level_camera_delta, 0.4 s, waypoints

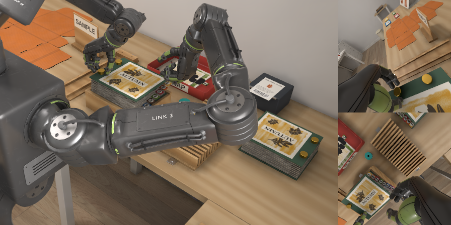R 30 611 987, -75 46 48, 39 89 -25, 21, tips 15 29 124, 24 64 125, 6 65 125, -10 40 66, -21 39 60. L -162 719 1117, 0 100 -1, 88 0 -47, 26, tips 15 -26 124, 24 -67 125, 6 -67 125, -10 -40 66, -22 -39 60. Base. Camera 1632, 4 62 79, 100 -7 0

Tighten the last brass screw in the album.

R500500500500500500499t500500500i500500499m500500500r500500499l500500500 L500500500500503499490t500493499i499506500m500506499r500500500l500500500 B500500500
